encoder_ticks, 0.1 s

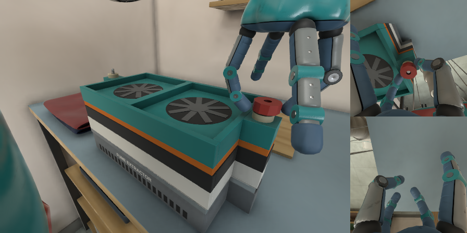R joints 87 44 -59 110 98 -101 121, 398 -115 229, 0 0 -100, 80 -61 0, 20, tips 0 -20 123, 75 0 122, 0 14 124, -32 0 123. L joints 81 46 -63 125 -87 96 36, 338 122 171, 0 -1 -100, 52 -85 0, 32, tips 0 23 123, 96 0 108, 0 -23 123, -96 0 108. Torso joints 421. Base. Head 47 27. Camera 140 67 243, 61 65 -45, 73 -68 0
3035,2553,1378,3296,3159,895,3427,20,0,-20,123,75,0,122,0,14,124,-32,0,123,2967,2575,1334,3467,1060,3138,2457,32,0,23,123,96,0,108,0,-23,123,-96,0,108,421,0,0,2048,2583,2355

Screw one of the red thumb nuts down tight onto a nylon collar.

3035,2553,1378,3296,3159,895,3427,21,0,-20,123,75,0,122,0,14,123,-32,0,123,2967,2575,1334,3467,1060,3138,2456,23,0,18,123,96,0,108,0,-18,123,-96,0,109,421,0,0,2048,2581,2355
